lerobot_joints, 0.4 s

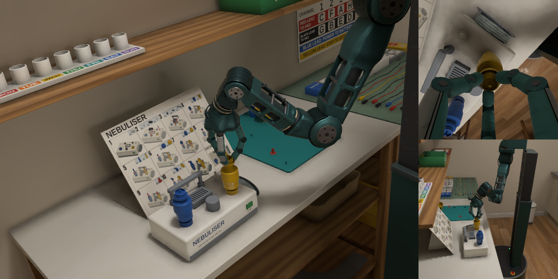R joints -66 20 115 -31 -105 -146, 294 348 198, 0 0 -100, -96 -28 0, 22, tips 0 -17 152, 19 11 152, -17 10 152. Torso joints 761. Base. Camera -641 886 827, 78 -41 -47, -52 -84 -13
{"j1.pos": -66.1, "j2.pos": 20.2, "j3.pos": 115.3, "j4.pos": -30.6, "j5.pos": -104.8, "j6.pos": -146.4, "grip.pos": 15, "thumb_x.pos": 0.0, "thumb_y.pos": -17.2, "thumb_z.pos": 152.0, "index_x.pos": 18.5, "index_y.pos": 10.7, "index_z.pos": 151.7, "middle_x.pos": -17.0, "middle_y.pos": 9.8, "middle_z.pos": 151.8, "t1.pos": 760.8, "forward.pos": 0.0, "left.pos": 0.0, "turn_left.pos": 0.0}

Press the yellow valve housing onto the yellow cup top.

{"j1.pos": -66.1, "j2.pos": 18.9, "j3.pos": 114.1, "j4.pos": -30.3, "j5.pos": -102.5, "j6.pos": -145.0, "grip.pos": 5, "thumb_x.pos": 0.0, "thumb_y.pos": -1.7, "thumb_z.pos": 144.4, "index_x.pos": -3.0, "index_y.pos": 0.7, "index_z.pos": 139.7, "middle_x.pos": 4.9, "middle_y.pos": -1.2, "middle_z.pos": 138.9, "t1.pos": 760.8, "forward.pos": 0.0, "left.pos": 0.0, "turn_left.pos": 0.0}
